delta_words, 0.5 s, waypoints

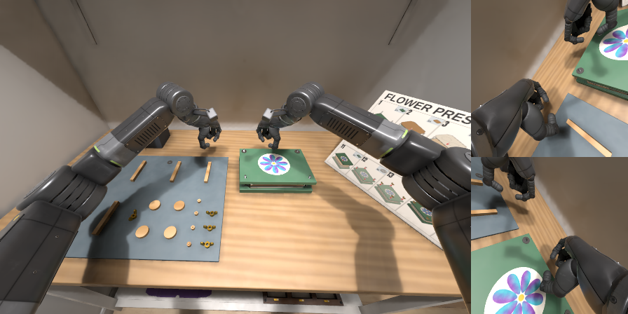R 116 347 474, 2 100 -3, -49 4 87, 16, tips 17 25 107, 17 68 108, 6 44 74, -10 40 66, -21 39 60. L -91 347 477, -2 100 -3, -51 -4 -86, 15, tips 17 -26 106, 17 -68 108, 6 -43 74, -10 -40 66, -21 -39 60. Base. Head 0 30. Camera 435, 0 65 76, 100 0 0

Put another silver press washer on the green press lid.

R left 2 up 1 near 1 tipaway 0 open 1t500500500m500500500r500500500l500500500 L left 2 up 1 near 1 tipaway 0 open 1t500500501i500500500m500500500r500500500l500500500 B502611501
